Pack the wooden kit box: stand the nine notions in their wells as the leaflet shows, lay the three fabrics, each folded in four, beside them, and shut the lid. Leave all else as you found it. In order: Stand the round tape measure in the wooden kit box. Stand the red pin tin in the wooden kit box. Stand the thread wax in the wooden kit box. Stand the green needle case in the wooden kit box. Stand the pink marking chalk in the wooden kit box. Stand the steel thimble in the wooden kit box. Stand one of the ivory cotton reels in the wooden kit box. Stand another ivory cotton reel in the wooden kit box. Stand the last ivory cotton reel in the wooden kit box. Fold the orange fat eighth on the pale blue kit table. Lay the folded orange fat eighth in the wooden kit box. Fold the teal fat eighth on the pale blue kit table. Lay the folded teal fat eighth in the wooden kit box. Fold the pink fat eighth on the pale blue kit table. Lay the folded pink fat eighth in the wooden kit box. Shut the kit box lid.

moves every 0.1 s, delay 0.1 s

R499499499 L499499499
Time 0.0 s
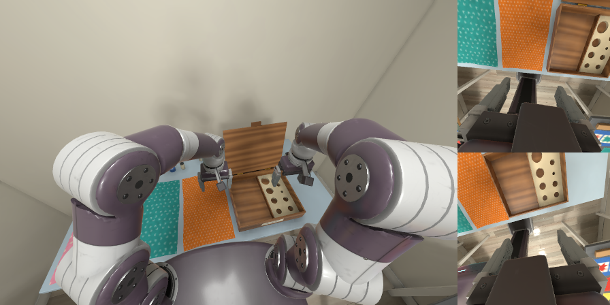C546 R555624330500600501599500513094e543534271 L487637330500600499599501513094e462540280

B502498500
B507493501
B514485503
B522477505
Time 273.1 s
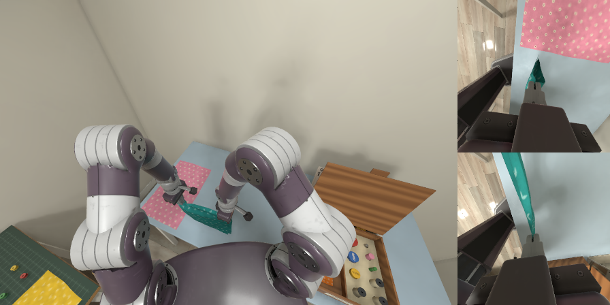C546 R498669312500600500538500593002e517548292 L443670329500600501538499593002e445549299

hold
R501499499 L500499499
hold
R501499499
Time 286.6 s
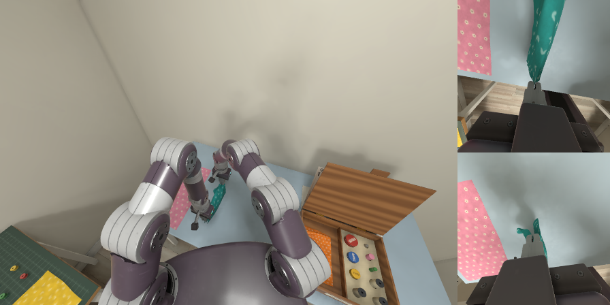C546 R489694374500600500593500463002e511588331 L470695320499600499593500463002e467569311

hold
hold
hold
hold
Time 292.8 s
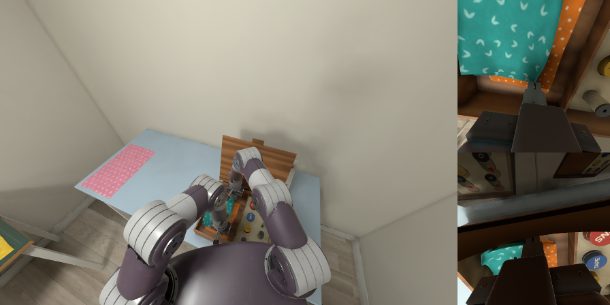C546 R510726366500600500593500463002e519605340 L490727312499600499593501463002e485601304

R510501496 L509501495
R505500497 L505500497
L501500498500500499500
hold
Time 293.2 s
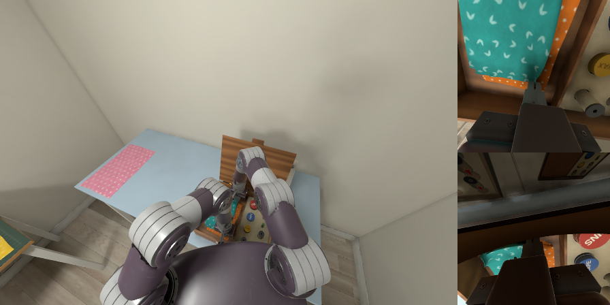C546 R513727365500600500593500463002e520605340 L494728311499600499593501463002e488602303

hold
Re503505491 Le506498508
Re505507486 Le505499508
hold
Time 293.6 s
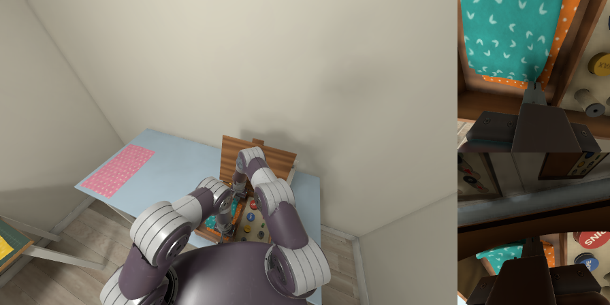C546 R513727365500600500593500463002e521606338 L494728311499600499593500463002e489601304

hold
hold
hold
R500499499500500500515 L500499499500500500515
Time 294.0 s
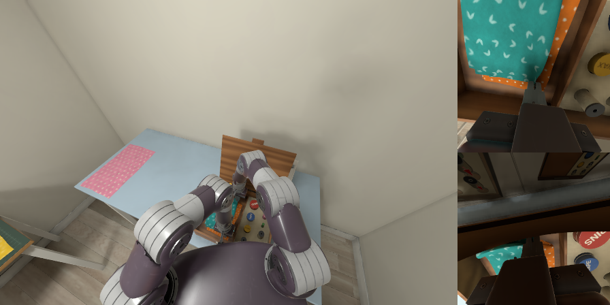C546 R513727365500600500593500463002e521606337 L494728311499600499593500463002e489601305

L500499499
hold
hold
hold
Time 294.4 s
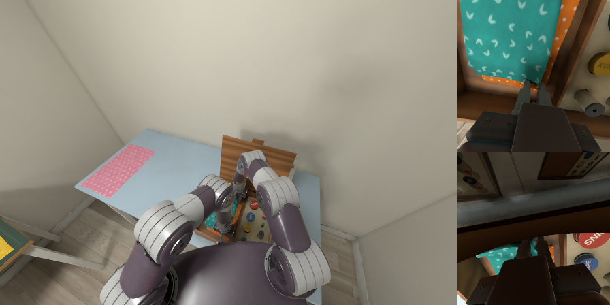C546 R513727365500600500593500463017e521606337 L494728311499600499593500463017e489601305

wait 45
R501499499 L501499499
R503498498 L503499498
R506496496 L506496496
R509493495 L509492495
R508485495 L509484496e500487489
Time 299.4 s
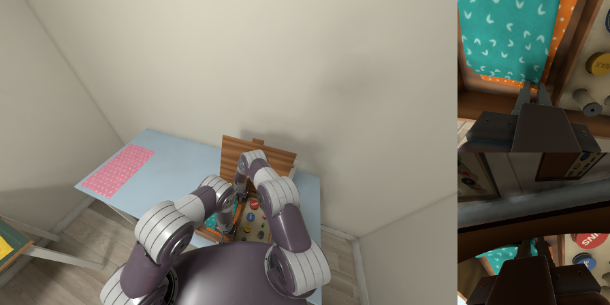C546 R516726364500600500593500463017e523605337 L496726310499600499593500463017e491600303

R504474496e503489498 L505472498e494476488
R498466497500500500503 L498464501
R492464497 L489462505
R488470498500500500505 L479468512500500500508
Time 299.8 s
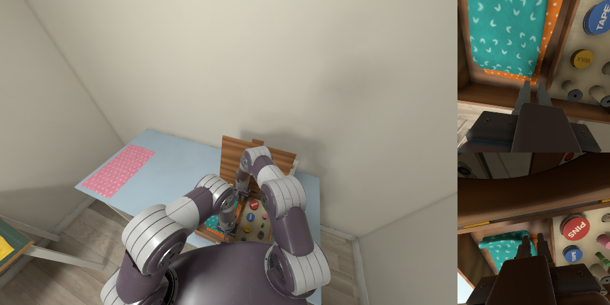C546 R516716363500600501593500463020e523595334 L496716310499600499593500463017e487589300

R486477500 L466475519
R485483500499500500506 L457482523500500500506
R483486500 L454485525
R482487499499500500505 L455486524501500501504
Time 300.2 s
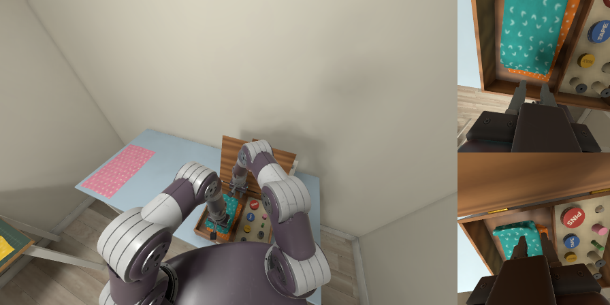C546 R510707363500600500593500463031e520588331 L481706320501600499593499463031e473581304

R484488499 L459487521
R487489499 L465489517501500501503
R490491500 L472491514
R493494500 L480494510
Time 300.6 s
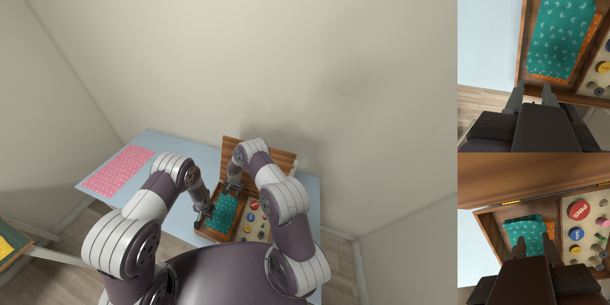C546 R504702363500600500593500463036e517586330 L467701327501600500593499463038e462577307

L490497505
R499499499500500500503
hold
hold
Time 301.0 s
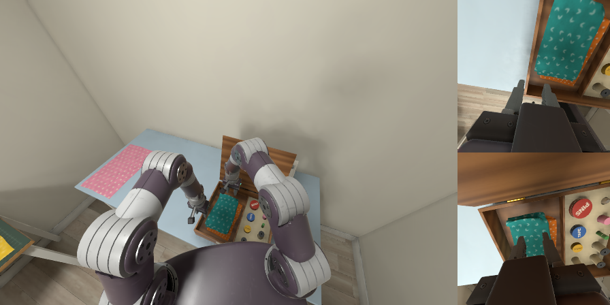C546 R503702363500600500593500463039e517586329 L464701329500600500593500463038e460577308

hold
hold
B501501500
B502504500
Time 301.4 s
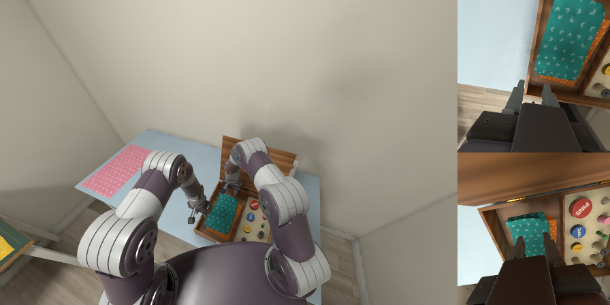C546 R503702363500600500593500463039e517586329 L464701329500600500593500463038e460577308

B505509500
B508514500
B511519500
B514524500
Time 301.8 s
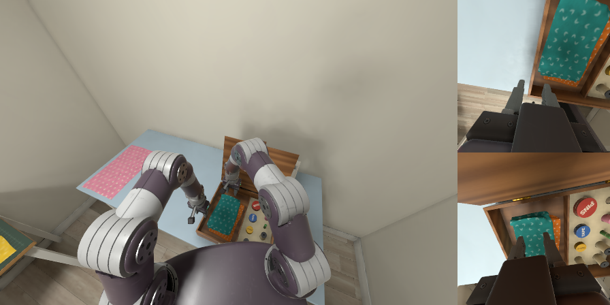C546 R503702363500600500593500463039e516586330 L464701329500600500593500463038e459577308

B516530500
B519534500
B522539499
B524543499
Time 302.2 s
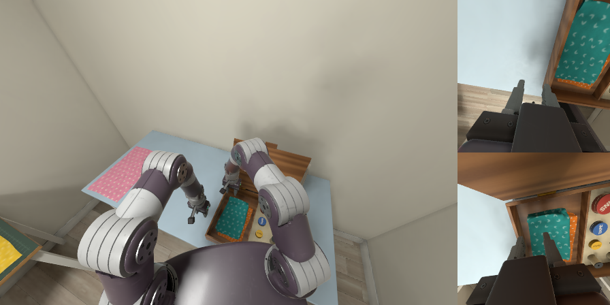C546 R503702363500600500593500463039e516586330 L464700329500600500593500463038e459577308

B526546500
B528550500
B530554500
B532556500
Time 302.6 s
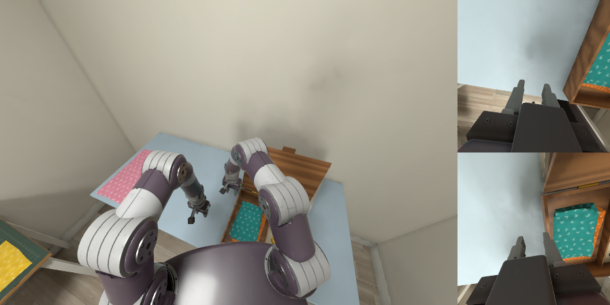C546 R503702363500600499593500463039e516586329 L464701329500600500593500463038e460577308

B534560500
B535562500
B536564500
B537566499
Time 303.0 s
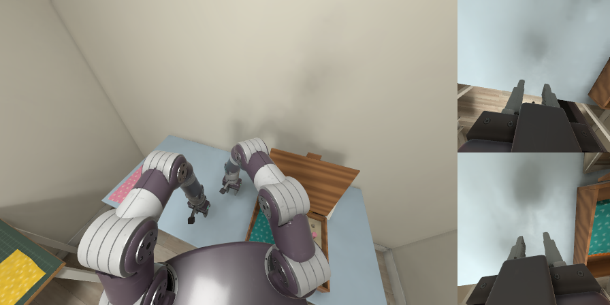C546 R503702363500600500593500463039e516586330 L464701329500600500593500463038e459577308

B537566499
B538567500
B538568500
B538568500
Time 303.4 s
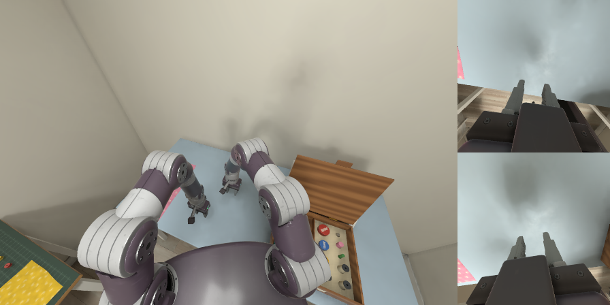C546 R503702363500600500593500463039e517586329 L464701329500600500593500463038e460577308

B538567500
B537566500
B536565499
B536564499
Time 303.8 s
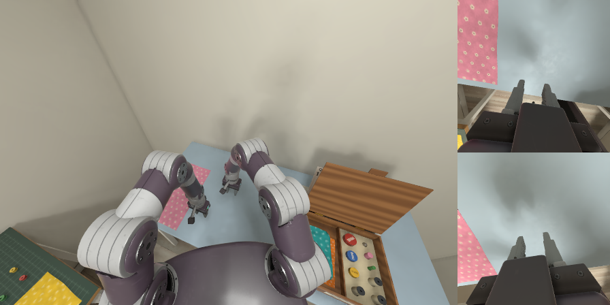C546 R503702363500600499593500463039e517586329 L464701329500600500593500463038e460577307

B535562500
B533559500
B532557500
B530553500
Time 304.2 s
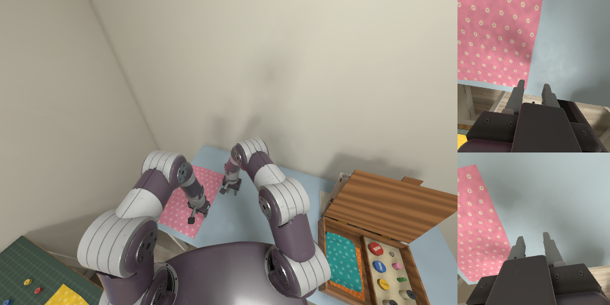C546 R504702363500600499593500463039e520586328 L464701329500600500593500463038e464577306

B528549500
B526546500
B523542500
B521537500
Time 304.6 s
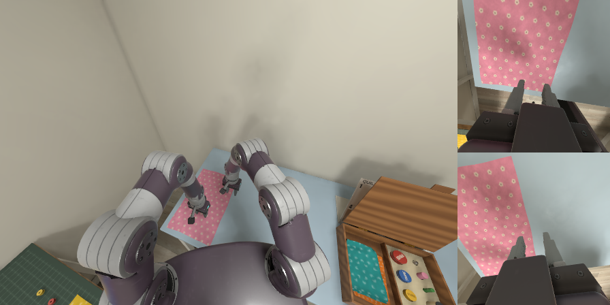C546 R504702363500600499593500463039e517585329 L464701328500600500593500463038e461577307

B519533500
B516528500
B513524499
B510519499
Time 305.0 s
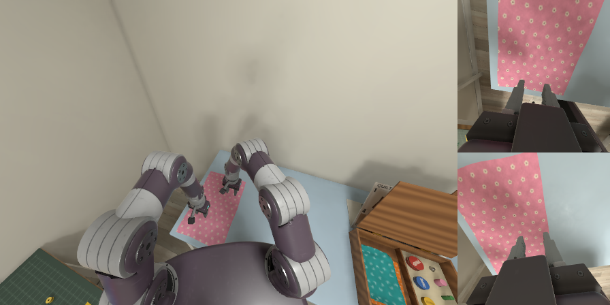C546 R504702363500600499593500463039e518585328 L464701328500600500593500463038e462577307

B508514500
B505508500
hold
hold
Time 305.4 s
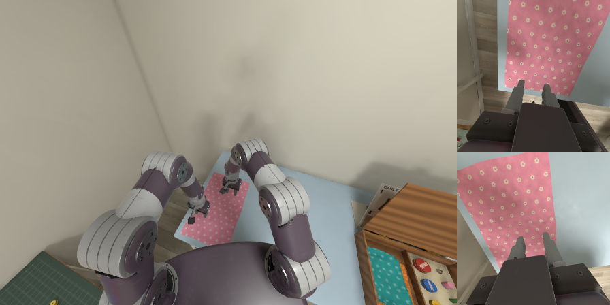C546 R504702363500600499593500463039e518585329 L465701328500600500593500463038e461577307

hold
hold
hold
R499499499500499500500 L499500500500499500500
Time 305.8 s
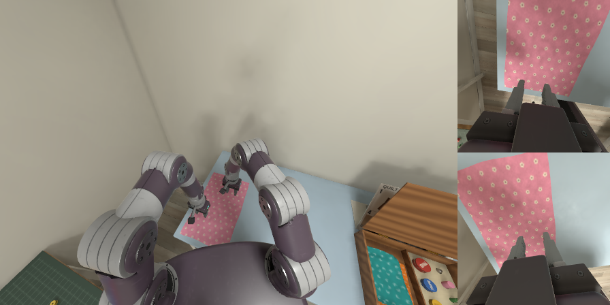C546 R503702363500600500593500463039e517586329 L464701329500600500593500463038e460577308

R501500498500496500500 L499500502500496500500
R503501496500492500500 L498500505500492500500
R504502494500487500500 L497501509500487500500
R504503493500483500500 L496502512500483500500
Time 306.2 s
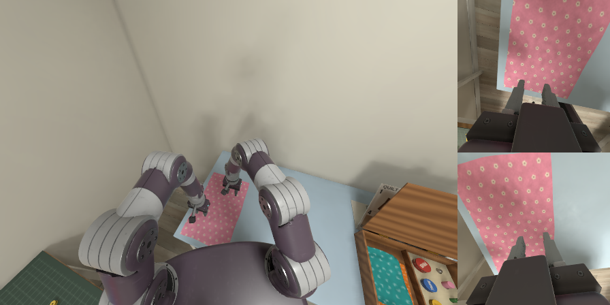C546 R504703362500600500597500476039e517586329 L463701332500600500597500477038e459578309

R505503493500482500500 L495502513500482500500
R505503493500482500500 L495502513500482500500
R505503493500482500500 L496502513501482500500
R505503492500481500500 L496503513501481500500
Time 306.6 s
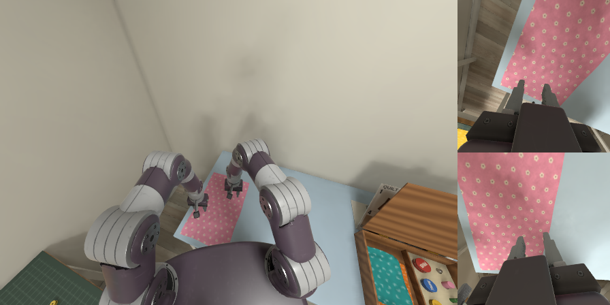C546 R506704359500600500600500500039e518586329 L462702337500600500600500500038e458580311

R504503492500481501500 L496503513500482500500
R504504492500482501500 L496503513500482500500
R504504493500482500500 L496503514500482500500
R504504493500482500500 L496504514501482500500
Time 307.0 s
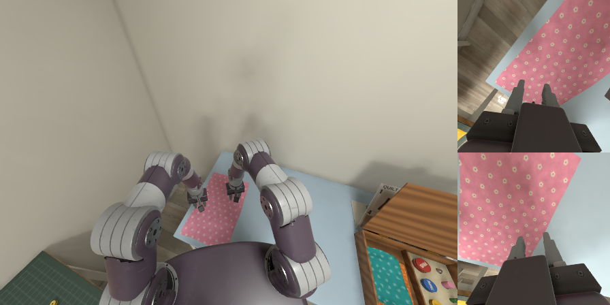C546 R508706356500600500595500530039e518586329 L460704344500600499596500530038e456583314

R504504492500482500500 L497506513501482500500
R504505491500482500500 L497506513501482500500
R504505491500482500500 L498506513500482499500
R503505491500482500500 L498506514500482499500
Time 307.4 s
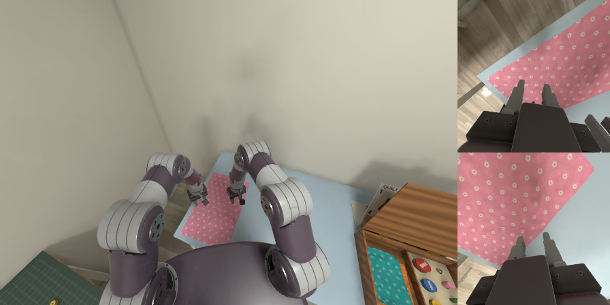C546 R509708353500600500586500551039e519587329 L459707349500600500586500551038e455587317

R503506492500482500500 L498508514500481500500
R503506492500481500500 L498508514501481500500
R503506491500481500500 L499508514501482500500
R503506491500482500500 L499509514501482500500
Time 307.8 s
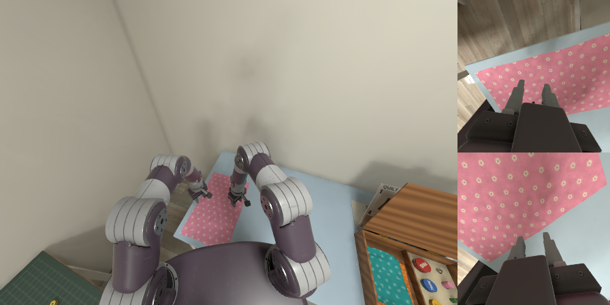C546 R511712350500600500567500574039e519589329 L458711356500600500567500574038e455593320

R503506491500482500500 L499509514500482500500
R502506491500482500500 L499509513500482500500
R502506492500483500500 L500508513501483500500
R502505493500485501500 L500507511501485500500
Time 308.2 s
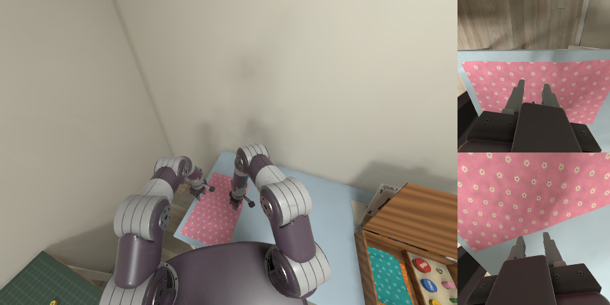C546 R512715347500600500546500589039e518591329 L458715362500600500546500589038e455599323

R502504494500488501500 L500505509501488500500
R502503495500491500500 L499504507501491500500
hold
L500500500
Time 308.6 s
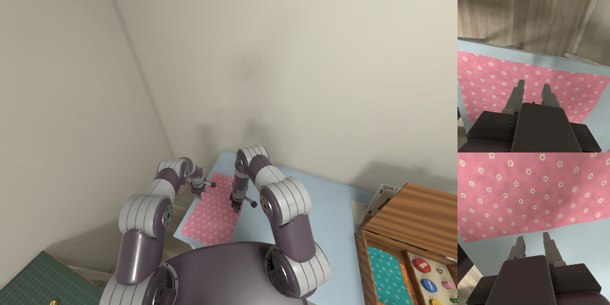C546 R512716345500600500536500593039e518592329 L457717364500600500536500593038e454603324

hold
L500499499500500500500
R500499499
R500500499 L500500499
R500506499 L500506498
R500514500 L499514498
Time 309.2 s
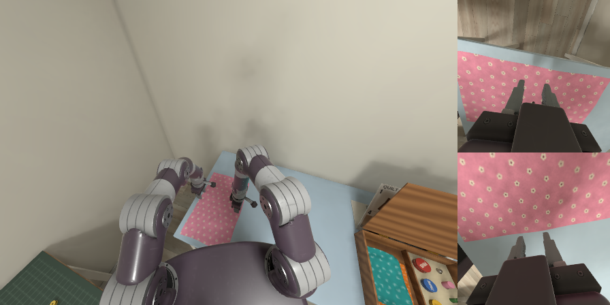C546 R512717346500600500537500593039e518593329 L457718364500600500536500593038e454604324

R500523501501500500500 L498523497
R500528501 L497528497
R500526500 L498525498
R500520500 L499520498
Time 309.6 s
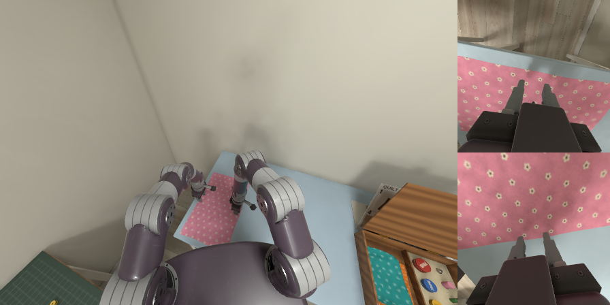C546 R512729346500600500536500593039e518603331 L456730364500600499536500593038e454613325

R500516499 L500516498
R500512499 L500513498
R500509499 L500508499
R500506499 L500505499
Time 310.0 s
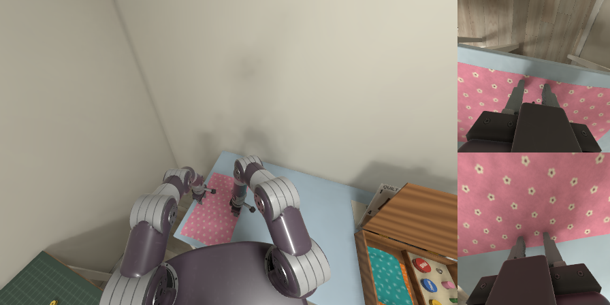C546 R512733347500600501536499593039e517608332 L456734363500600500536500593038e454619326

R500504499500500500497 L500503500
hold
hold
hold
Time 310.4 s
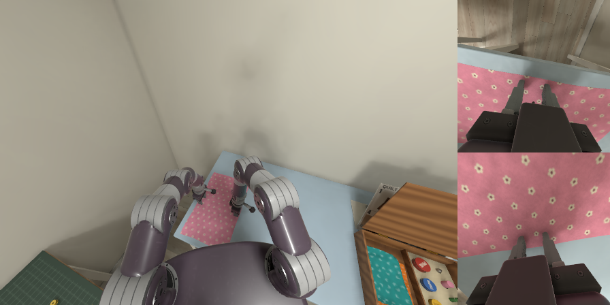C546 R512733347500600501537499593036e517609333 L456734364500600499536501593038e454619327

hold
R500504499500499500490 L500503499501500500490
hold
L500503499500500500494
hold
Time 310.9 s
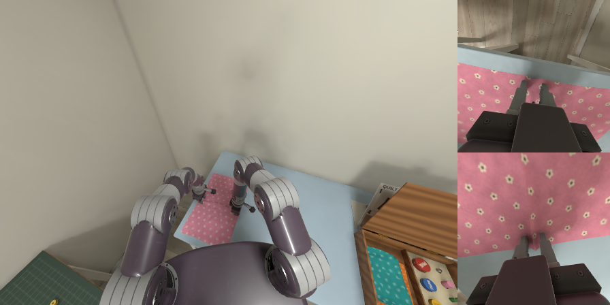C546 R512733347500600501536499593026e517609333 L456734364500600500536500593025e454619327

R500504499500500500490 L500503499501500500490
hold
R501504499499500500497
hold
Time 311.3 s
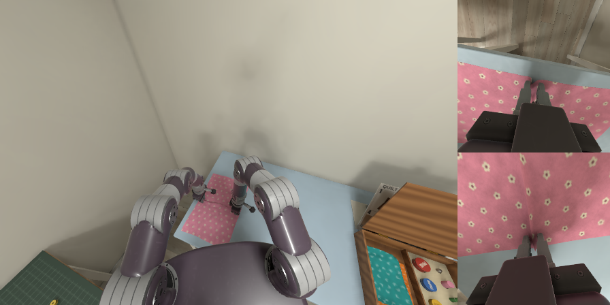C546 R512733347500600501536500593014e517608333 L456734364500600500536500593015e454619326

hold
hold
R501504499500500500493 L500503499500500500492
R501504499500500500493 L500503499500500500492
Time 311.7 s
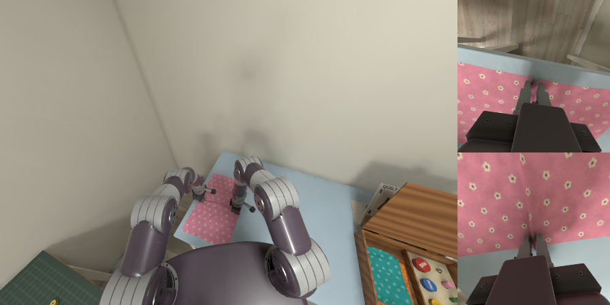C546 R512733348500600501536499593004e518608333 L456734364500600500536500593005e454619326

L500503499500500500495
hold
hold
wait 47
R500496496 L499495497
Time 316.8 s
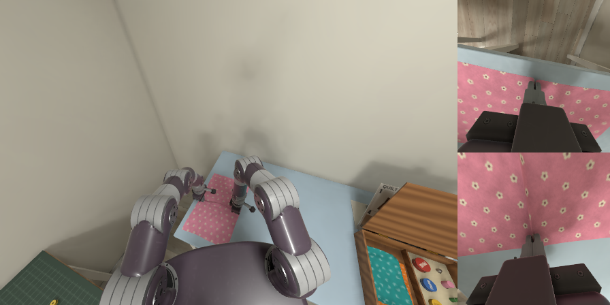C546 R512733348500600501536499593004e518608333 L456734364500600500536500593002e454619326

R500486495 L499485495
R499473495500500500495 L499472494
R498465492 L499464491
R498462490 L499461490
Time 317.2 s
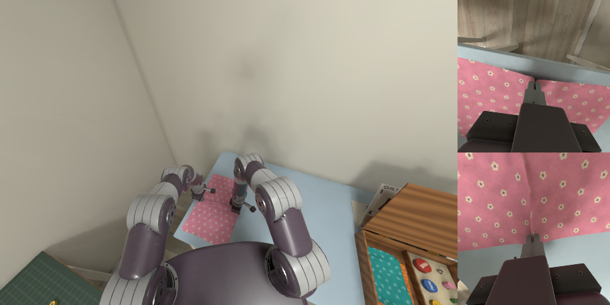C546 R511724344500600501536500593002e517599330 L456725361500600501536500593002e453608324

R498461490499501499500 L498461490
R498463490 L497463489
R497463489 L496463488
R496465486 L496465485
